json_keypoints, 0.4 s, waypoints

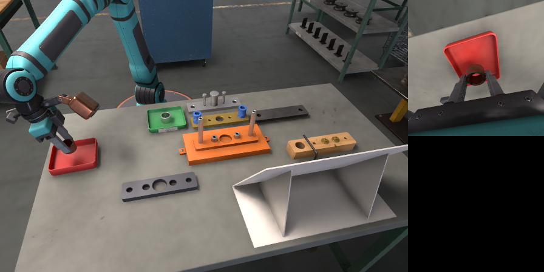R 725 -81 77, -8 25 -96, -96 -29 0, 41. Camera 1274 381 668, -72 -5 -69, -8 100 1
{"arm": {"points": [733.9, -111.4, 192.9, 754.1, -72.2, 77.2, 695.4, -89.8, 77.2]}}

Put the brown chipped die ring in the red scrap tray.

{"arm": {"points": [734.9, -111.2, 192.1, 750.5, -74.0, 76.2, 701.2, -88.8, 76.3]}}
